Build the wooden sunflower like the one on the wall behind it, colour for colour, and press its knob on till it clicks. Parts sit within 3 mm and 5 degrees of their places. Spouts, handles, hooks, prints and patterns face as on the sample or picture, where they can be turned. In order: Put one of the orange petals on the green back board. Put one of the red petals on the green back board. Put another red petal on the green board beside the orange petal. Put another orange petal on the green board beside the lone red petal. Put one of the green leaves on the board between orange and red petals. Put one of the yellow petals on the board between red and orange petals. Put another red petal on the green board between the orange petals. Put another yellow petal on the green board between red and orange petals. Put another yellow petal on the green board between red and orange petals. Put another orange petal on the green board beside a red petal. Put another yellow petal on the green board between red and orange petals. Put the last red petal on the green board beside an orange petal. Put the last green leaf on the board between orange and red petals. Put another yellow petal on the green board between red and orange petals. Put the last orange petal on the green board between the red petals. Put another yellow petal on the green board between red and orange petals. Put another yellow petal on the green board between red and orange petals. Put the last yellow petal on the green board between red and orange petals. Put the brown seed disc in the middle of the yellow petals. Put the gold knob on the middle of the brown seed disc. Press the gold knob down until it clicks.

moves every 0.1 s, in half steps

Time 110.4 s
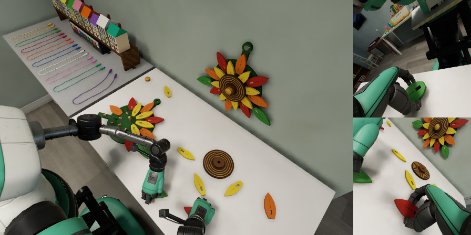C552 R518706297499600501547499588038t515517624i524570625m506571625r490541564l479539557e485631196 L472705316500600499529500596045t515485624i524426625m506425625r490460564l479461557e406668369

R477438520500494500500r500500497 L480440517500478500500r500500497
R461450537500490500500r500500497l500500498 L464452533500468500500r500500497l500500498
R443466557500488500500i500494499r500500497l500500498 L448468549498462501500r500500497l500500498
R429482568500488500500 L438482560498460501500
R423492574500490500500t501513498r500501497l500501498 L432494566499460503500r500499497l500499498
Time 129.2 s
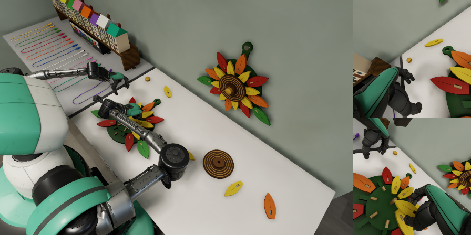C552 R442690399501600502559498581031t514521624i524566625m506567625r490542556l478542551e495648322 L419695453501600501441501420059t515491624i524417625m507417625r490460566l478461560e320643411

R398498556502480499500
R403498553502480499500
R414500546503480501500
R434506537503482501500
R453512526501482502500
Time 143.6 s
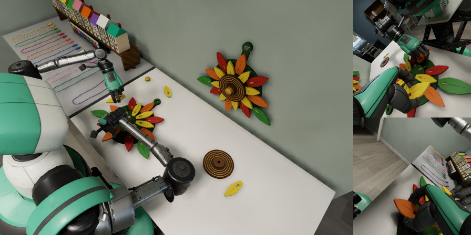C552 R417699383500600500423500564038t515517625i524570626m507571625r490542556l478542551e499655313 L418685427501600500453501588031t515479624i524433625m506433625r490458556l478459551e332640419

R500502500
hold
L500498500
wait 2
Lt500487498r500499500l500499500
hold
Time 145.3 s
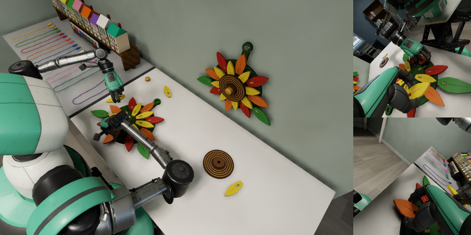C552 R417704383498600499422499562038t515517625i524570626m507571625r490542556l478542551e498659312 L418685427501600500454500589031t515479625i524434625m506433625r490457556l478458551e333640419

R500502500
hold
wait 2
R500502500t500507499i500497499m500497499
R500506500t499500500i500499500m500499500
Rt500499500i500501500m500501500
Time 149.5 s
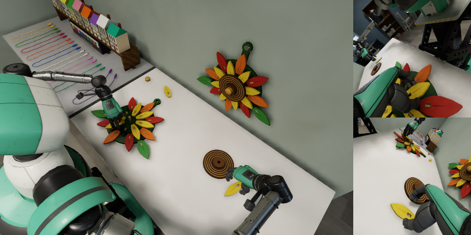C552 R558698322499600501442498581052t515513625i524580626m507580625r490540566l479539560e511644254 L420699396502600500451501587031t515479625i524433625m506433625r490457556l478458551e327641416

R502500499
R500500500500500500500
hold
hold
hold
R499504498t500502500i500499500m499499500 L499500498501500502500
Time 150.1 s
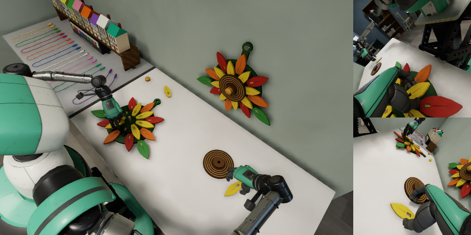C552 R558698322499600501442499581052t515513625i524580626m507580625r490540566l479539560e511644254 L420699396502600500451501587031t515479625i524433625m506433625r490457556l478458551e327641416

R499510498t500507499i500497499m499497499r500500499l500500499 L501502497
R500520500t500501500i500499500m500499500r500500501 L501504497499502503500
R500526500t500505500i500497500m500497500r500500499 L500506500
R500530500t500499500i500499500m500499500r500500501 L500508500
R500532500m500499500l500500501 L500510500
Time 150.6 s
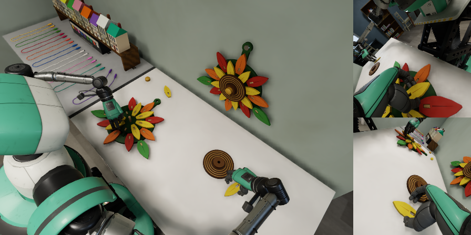C552 R558705322499600501442498581044t515518624i524577625m506577625r490540566l479539559e510646255 L420701396501600500452500587031t515479625i524433625m506433625r490457556l478458551e328642416

R500528500 L500510500
R499520498 L500508500
R498512501
R498506501 L500502500
Lt500487497m500507497
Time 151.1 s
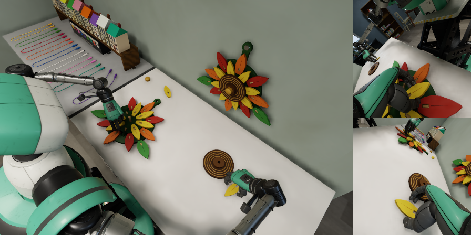C552 R558708322500600501442499582046t515516624i524577625m506577625r490540566l479539560e510648255 L420702396501600500452500587031t515479625i524433625m506433625r490457556l478458551e328642416

R499506498498500501500 L500500500
hold
hold
Rt500503500i500498500m500498500 L500502500t501490498i500504499m499505498
R499508498t500508500i500492500m500492500 L500506500t500496500i500501500m500502500
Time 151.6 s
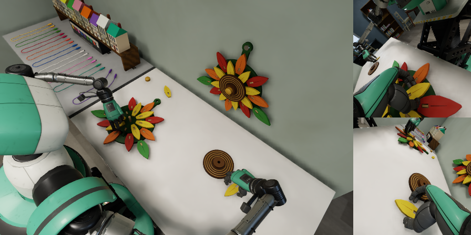C552 R558708322500600501442499582045t515516624i524576625m506576625r490540566l479539560e510648255 L419703396501600500452500587031t515480624i524434625m506433625r490457556l478458551e328642416

Rt500512500i500488500m500489500 Lt500501500i500499500m500499500
R500508500i500489500m500489500 L502500499t500501500i500499500
Rt500512500i500495500m500496500 L502494499t500502500i500498500m500498500
R498508501t500503500i499500500m500500499 L501488502t500502500i500497500m500497500
R500498500t500507498i499498499m500499499r500500498l500500498 L501484502t500505500i500493500m500493500r500501501l500501501
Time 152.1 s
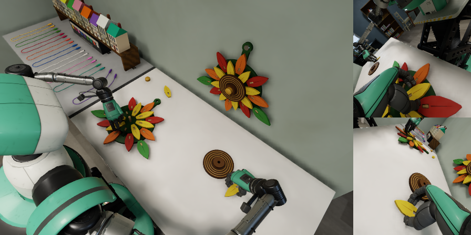C552 R558708322500600500442500582033t515519625i524567626m506568625r490540566l479539560e510648255 L419701396501600500451500587038t514483624i524430626m507430625r490457556l478458551e328642416

R498482501t501512497i499495498m500496498r500500497l501500497 L503480501t501503500i500492500m500493500r500502504l501502504
R498458504503498501500t501512497m500495498r500500497e500480493 L503466501500498500500t501500500r500501503l500501503
R491438505503496501500t501512498i499493499m500493499r500500497l501501497 L505452504500492500500r500501506l501502505
R470438513500492500500r500500497 L514452515500484500500m500499500r500501505l500500503
R447450524500488500500r500500497l500500498 L524466528500476500500r500501505l500500503
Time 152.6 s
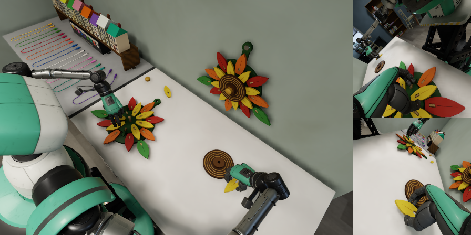C552 R554696324500600501439499579031t515521624i523567626m507567626r490540562l479540555e510644253 L422692398501600500445500583045t515484624i524423626m507423625r490460563l478460557e327640416

R424468540500488500500m499494498r500500497l500500498 L537482543500472500500r500500502l500500502
R407482548500486500500 L547494551500472500500r500500502
R398492551498486501500r500501497l500501498 L550498557500472500500
R396496552501486502500 L550498557500470500500l501500501e531502514
R396498552501486502500 L550500557502470499500
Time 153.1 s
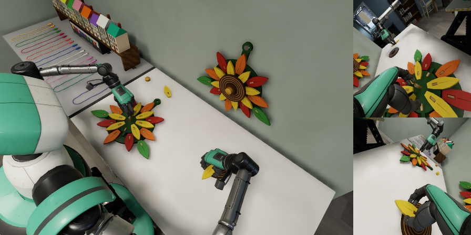C552 R529693337500600500429500571031t515521624i523567626m506567626r490541558l479540553e509643250 L434690411500600500425500566045t515484624i524423626m507423625r490460566l479460559e334641419

R396500552501486502500i500494498r499501498l500501498e504500511 L550500557502470499500
R396500552501486502500 L550502557500472500500l500501501
R396500552500486500500 L550500557500472500500
R396500552500486500500r500502499 L550498557502470499500
R396498552501486502500 L550500557502470499500
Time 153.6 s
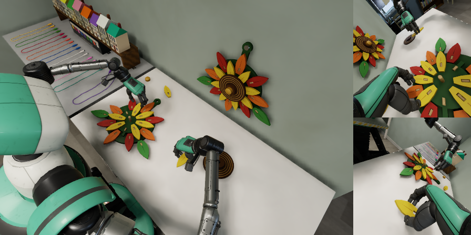C552 R502693351500600500421500561031t515521624i524566625m506567625r490543556l478541551e511645255 L447690426500600500410500544045t515484624i524423626m507423625r490460566l479461560e343643422

R396498552501486502500 L550500557502472499500e540498509
R396500552500486500500 L550500557502472499500
R396500552500486500500e507508563 L550500557502470499500
R396500552503486501500 L550502557502470499500
R396498552503486501500 L550498557502470499500
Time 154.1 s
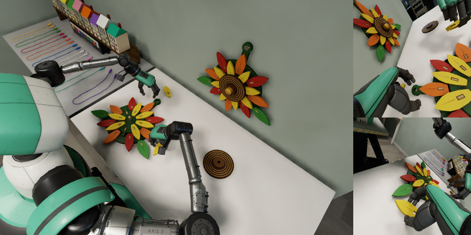C552 R475693365500600500414500550031t515521624i524566625m506567625r490543556l478541551e513648271 L461690441501600499402501519045t515484624i524423626m507423625r490460566l479461560e355644424

R396498552500486500500 L550498557502472499500
R395498551500486500500 L549500555502472499500
R396500552500486500500e483506589 L548500558502470499500
R398502551501486502500e477504590 L548504558502470499500
R398504551503486501500e470506590 L549510555502470499500
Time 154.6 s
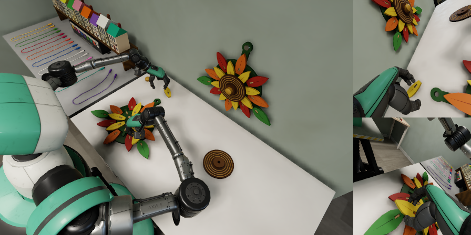C552 R448694378500600499408500539031t515521624i524566625m506567625r490543556l478541551e509651295 L474691455501600499400501493045t515484624i524423626m507423625r490460566l479461560e370644424

R404514545503488501500e464512584 L547522551503472501500
R415520541502488499500 L542528547503472501500
R437524531500488500500 L530530536502474499500
R457520521501490502500 L520526523502478499500
R476512510501494502500 L510516513502486499500
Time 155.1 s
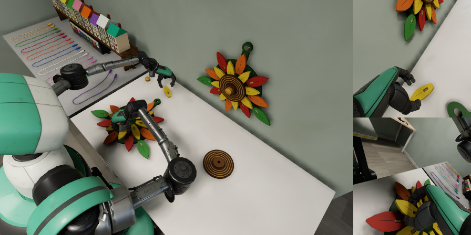C552 R431698387500600499405500530031t515521624i524566625m506567625r490543556l478541551e500654312 L482697464501600499404501472045t515484624i524423626m507423625r490460566l479461560e383645421

R490504503 L505506504
hold
R500500500502500499500
hold
hold
hold
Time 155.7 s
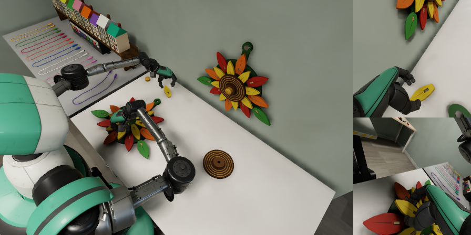C552 R430699387500600500404500529031t515521624i524566625m506567625r490543556l478541551e499654313 L483698465501600500405501469045t515484624i524423626m507423625r490460566l479461560e384645421

R502500499501500502500 L499504498
R500502500 L499512498
R499504498503500501500 L501520497
R499506498503498501500 L501528497e505504497
R499506498 L501532497e505508497
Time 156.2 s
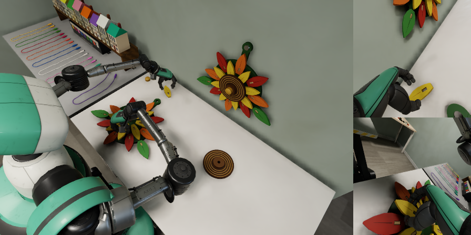C552 R430700387499600502404499528031t515521624i524566625m506567625r490543556l478541551e500655312 L483702465501600500405501469045t515484624i524423626m507423625r490460566l479461560e384647420

R500508500501500502500 L500532500e507510496
R500510500 L499530498500502500500
R500508500 L500520500
R499506498 L501514497
L502508499
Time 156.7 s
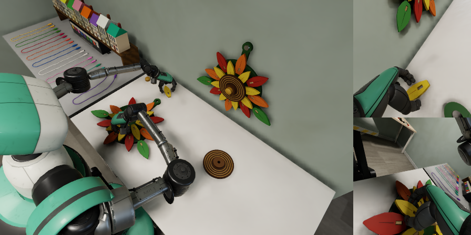C552 R430702387499600502404498528031t515521624i524566625m506567625r490543556l478541551e499656312 L483708465501600500405501470046t515484624i524423626m507423625r490460566l479461560e385649419

R500500500 L500508500
hold
hold
R500504500t500506499i499497500m500497499 Lt500494500i500506500m500506500
R500506500t499500500i500499500m500499500 L498510501t500488500i500512500m500511500
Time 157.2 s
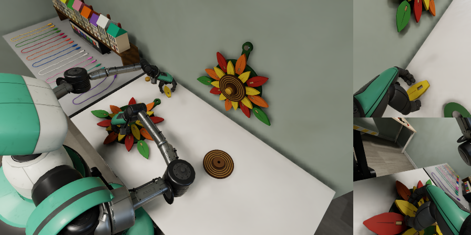C552 R430702387499600502404498528031t514520624i524566625m506567625r490543556l478541551e499657312 L483708464501600500405501470046t515484624i524423626m507423625r490460566l479461560e386649419

Rt500499500i500501500m500501500 Li500513500m500512500
Rt500499500i500502500m500502500 L500510500t500487500i500506500m500505500
R501496502t501498500i500503500m500503500 Lt501497499
R501490502t501497500i500503500m500503500 L500510500t501493499i499503499m500502499r500500499l500500499
R501484502t501493500i500510500m500510500r500498504l500500502 L498498501t502488497i499505498m499504498r500500497l501500497
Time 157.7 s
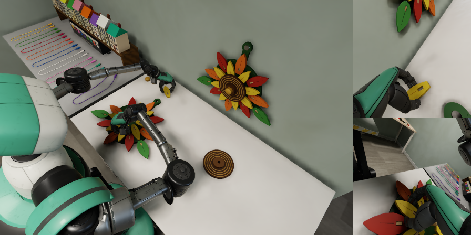C552 R430702387499600502404498528038t514517625i524570626m506570626r490543556l478541551e499657312 L483708464501600499405501470033t514482625i524434626m507433626r490460566l479461560e386649419

R501482502t501492500i500512500m500512500l500499503 L498484501t502485497i499506498m499505498
R504472500t500496500r500498507l501498506 L498460501r500500497l501499497
R510462497500502500500t500499500r500500504l500499504 L495442496500498500500i499508498m500507498r500500497l501499497
R531464489499506498500r500500504l500500502 L485440486500496500500r500500497
R554476482499510498500l500500502e529482462 L471452475500496500500r500500497l500500498
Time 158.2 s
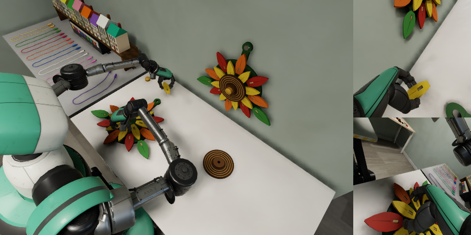C552 R433695386499600502405498530055t515511625i524581626m506582626r490541563l478540556e501654311 L482698463501600500405501469031t515480624i524434625m506434625r490460561l479460555e381645421

R582488474500510500500r500500502e537486441 L456472465500496500500
R602494468500510500500r500500502 L447486457498496501500t501486498m500506498r500499497l500500498
R611498464498510501500l501500501 L442496453498496501500e422488509
R613500463498510501500r500499501l501500501 L441498451498496501500
R612500466499510498500 L439500452498496501500r499499498l500499499
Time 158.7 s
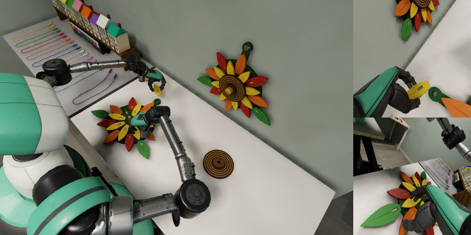C552 R458693378499600502408498539055t515511625i524582626m506582626r490541566l479539559e510651292 L468694453501600501406501465031t515480625i524434625m506434625r491459558l479460552e362642425

R611502464499510498500 L440500454498496501500
R611500464497510499500e511488440 L440500454498496501500
R611500464497510499500e510486446 L442500453498496501500r500498499l500499499
R612500466500510500500e506486452 L442500453498496501500
R612502466500510500500 L439502452498496501500
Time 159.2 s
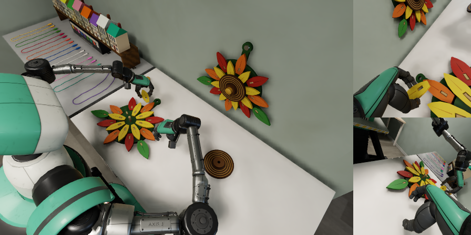C552 R487693369499600502412498547055t515511625i524582626m506582626r490540566l479539559e513649277 L452694441501600501408501461031t515480625i524434625m506434625r490457556l478459551e345641423

R614500465497510499500 L440498454498496501500
R611500464497510499500 L442500453498496501500
R611500464499510498500 L442502453498496501500
R611500464499510498500 L443504455498496501500
R611502464500510500500e503488498 L447510457498496501500
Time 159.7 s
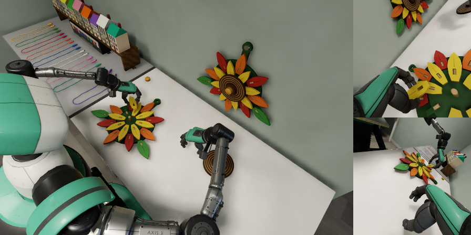C552 R514693361499600502416499554055t515511625i524582626m506582626r490540566l479539559e513648270 L438695431501600501409501458031t515480625i524434625m506434625r490457556l478458551e329638417

R610504465500510500500 L452516461500496500500
R603512467499510498500 L462518471498496501500
R590520472497510499500 L474516480498496501500
R569522480497510499500 L488510491
R546518487499508498500 L495506496
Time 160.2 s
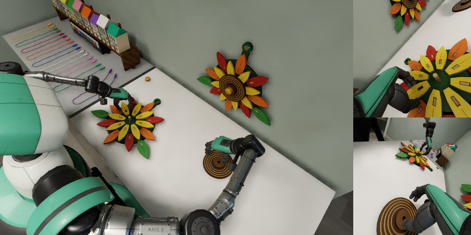C552 R542696352498600501422498563055t515511625i524582626m506582626r490540566l479539559e513647274 L428699423501600500411501454031t515480625i524434625m506434625r490457556l478458551e321637413

R524512493
R510506497
hold
hold
hold
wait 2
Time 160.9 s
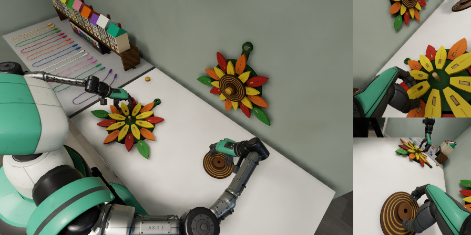C552 R545698351499600501423499564055t515511625i524582626m506582626r490540566l479539559e513647275 L428699423500600500411500454031t515480625i524434625m506434625r490457556l478458551e321637413

R500502500t500499500i500502500m500502500 L501500502501500502500
R500506500 L502502503
R499514498 L502504503503500501500
R499518498500502500500 L502506503503498501500
R500520500 L501506502
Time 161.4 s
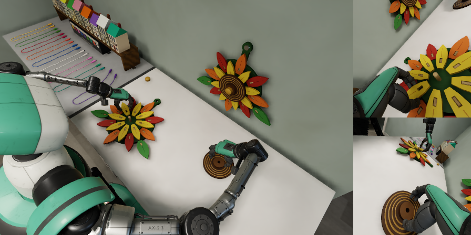C552 R545701350499600501423499564058t515511625i524583626m506584626r490540566l479539559e513648275 L429700424500600501411500454031t515480625i524434625m506434625r490457556l478458551e322638413

R500520500 L500506500501500502500
R500520500 L500508500
R498516501 L500508500
R498508501 L498506501
R500504500
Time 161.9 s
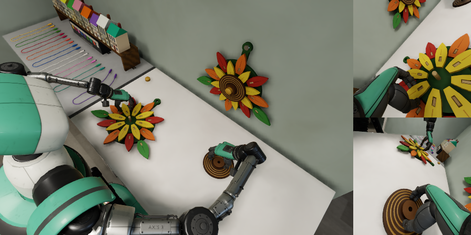C552 R545705351499600501424499564058t515511625i524583626m506584626r490540566l479539559e512650276 L429702424499600502411500454031t515480625i524434625m507434625r490457556l478458551e323638413

hold
hold
hold
Rt500506500i500495500m500494500 L500502500t500493499i499504499m500503499
R499500498t500511500i500489500m500488500 L500506500t501500500i500500501m500501500
Rt500512500i500488500m500487500 Lt500501500i500499500m500499500
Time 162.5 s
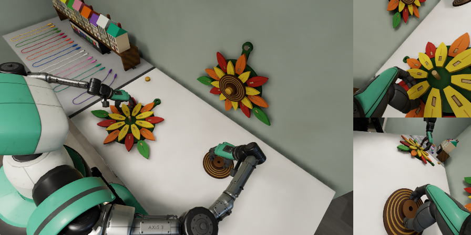C552 R545706350499600501424499564045t515517625i524576626m506577626r490540566l479539559e512650276 L429702424499600502411500454033t515481625i524434626m507433626r490457556l478458551e323638414

Rt501502499i500500499m500500499 L499500498t500501500i500498500m500498500
Rt501505499i499502499m500499498r500500498l500500499 L499496498t500501500i500497500m500497500
Rt501511498i499500499m500497498r500500497l500500497 L500490500t500502500i500497500m500497500
Rt500509499i499497500r500500497 L500484500t500505500i500491500m500492500r500502504l500501503
Rt500510499i500494500m500493499r500500497l501500498 L500484500t500502500i500493500
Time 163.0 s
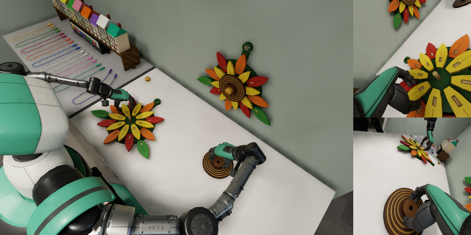C552 R545706350499600501424499564044t515518624i523576625m506578625r490540563l479540556e512650276 L429700424499600502411500454044t515485625i524426626m507426626r490458558l478459552e322638413

Rm500492499r500500497l501501498 L500490500t500500499r500502507l501502506
R498498501t500511498r500500497l501501498 Lt500498500
R498486501r500500497l500500498 Lr500500504l500500503
R500472500r500501497l500500498 L500498500t500499500r500500502l500500502
R498450501e506476494 L500484500r500500502l500500502
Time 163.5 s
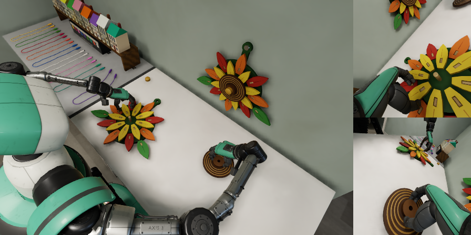C552 R545702351499600501424499564043t515518624i524575625m506577626r490540559l479540553e512650275 L429699424499600502411500454045t515483625i524424626m507423626r490459564l478461558e322638413

R493436504r500501498l500501498 L501470506
R473434514 L507470519499500498500r500500501
R451446524 L511480535499498498500
R429462537i499495499r499501499l500501499 L516490555
R413478545 L519498568500498500500
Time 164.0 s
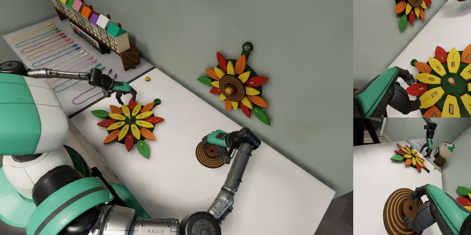C552 R533689357500600501424499564043t515518624i524575625m506577626r490542557l478542551e513645272 L431694433499600501412500453044t515483624i524424626m507423626r490459566l478461559e324637414

R403490548e499500498 L522500573e530500519
R403496548r500502499e501502509 L522500576
R404498550e499502514 L522498576502498499500
R403500548e499506522 L520502574
R403498548e499504526 L523498575502498499500
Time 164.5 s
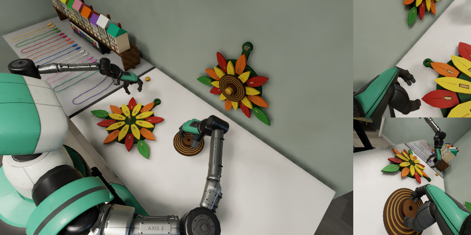C552 R508688369500600500424499564043t515518624i524575625m506577626r490543556l478542551e513646274 L438694452499600501412500452044t515483624i524424626m507423626r490459566l478461559e333638419

R401500549e499506533 L523498575
R403500548e497506539 L522498573502498499500
R403498548e496504544 L520500574
R403496548 L522498576502498499500
R403498548 L522498576
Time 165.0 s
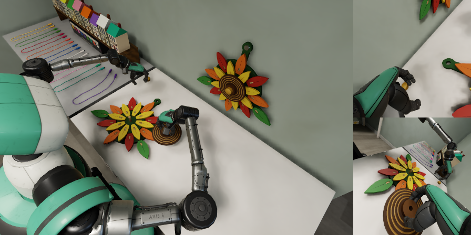C552 R485688381499600500423499564043t515518624i524575625m506577626r490543556l478542551e512647285 L443694469500600500413500451044t515483624i524424626m507423626r490459566l478461559e345640423

R403498548 L523500575502496499500
R403500548 L522504573
R403498548e480496565 L519508568
R403498548 L517512560502498499500
R403498548502498499500 L513514546
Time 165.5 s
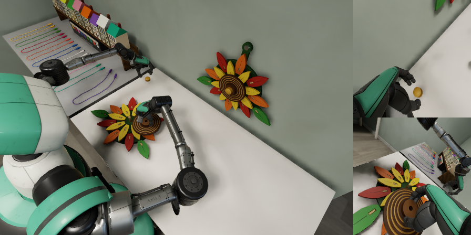C552 R458688395499600500423499564043t515518624i524575625m506577626r490543556l478542551e508647302 L449697489500600500414500450044t515483624i524424626m507423626r490459566l478461559e361642424

R405500547 L509514532
R412500543500500500500 L503508517
R420500538e465492558 L501504506
R440500528
R460500519
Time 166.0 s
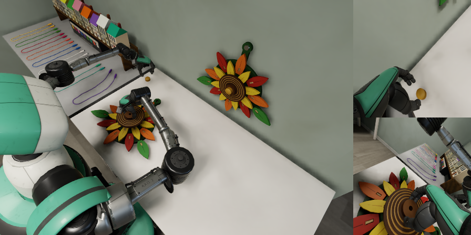C552 R438689405500600500423500564043t515518624i524575625m506577626r490543556l478542551e499646318 L450698492501600500414501450044t515483624i524424626m507423626r490459566l478461559e366644424

R480500509
R493500504
R498500501
Rt499511498
hold
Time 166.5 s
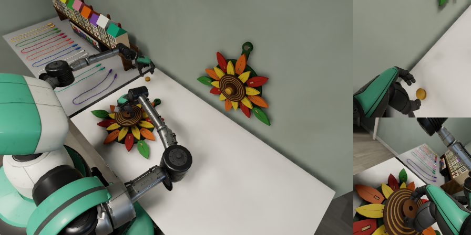C552 R436689406500600500423500564043t515518624i524575625m506577626r490543556l478542551e497647320 L450698492500600500414501450044t515483624i524424626m507423626r490459566l478461559e366644424

hold
hold
R501500497502500499500 L499502498t500498500i500503500m500502500
R501502497 L499508498499498498500t500493499i499505499m500504499r500500499l501500499
R501504497503500501500 L499516498t500498500i500502500m500502500r500500501l501500500
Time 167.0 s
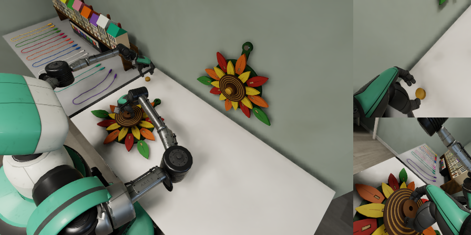C552 R436690406500600501423499564043t514518624i524575625m506577626r490543556l478542551e497647319 L450700492501600500414501449038t515479624i523427625m507426625r490459565l479461559e366644424

R502504499 L499522498i500499500
R502506499t501511498 L502528499
R500508500 L500528500
R499512498 L500524500
R499514498 L500516500
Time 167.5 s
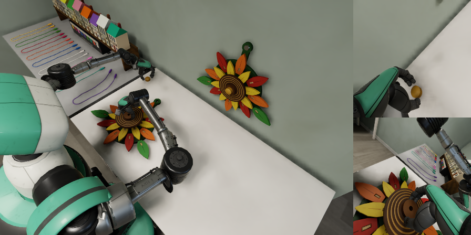C552 R436692406499600501423499564043t514518624i524575625m506577626r490543556l478542551e497648319 L450706492501600500414501449040t515480624i524426626m507426626r490459566l479461559e367647424

R499518498 L501510497
R500520500 L499506498
R500520500
R500516500t502511499
R499510498
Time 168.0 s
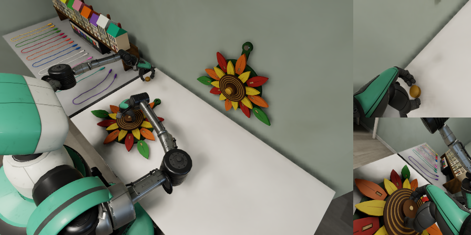C552 R436697406499600501423499564043t515518624i524575625m506577626r490543556l478542551e497651318 L450708491501600500414501449040t515480624i524426626m507426626r490459566l479461559e367648423

R499506498
hold
hold
hold
R500500500t500506499i500498499m500497499 L500500500t500494500i500507500m500506500
Rt500501500i500500501m500499500 Lt500489500i500512500m500512500
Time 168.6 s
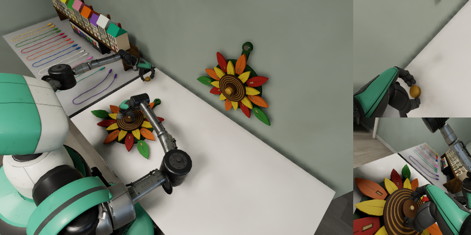C552 R436698406499600502423499564044t515517624i524575625m506577626r490543556l478542551e497651318 L450708492501600500414501449033t515478624i524429626m507429626r490459566l479461559e367648423

Rt500499500i500501500m500501500 Lt500488500i500513500m500512500
R499500498t500498500i500501500m500502500 L500500500t500498499i500502499m500501499r500500499
Rt500498500i500502500m500502500 Lt501493498i499501499m499501498r500500498l500500499
R500500500t500497500i500503500m500503500 Lt502487496i499503498m499503497r500500497l500500497
R500494500t500493500i500508500m500507500r500498504l500499503 Lt501488497r500500497
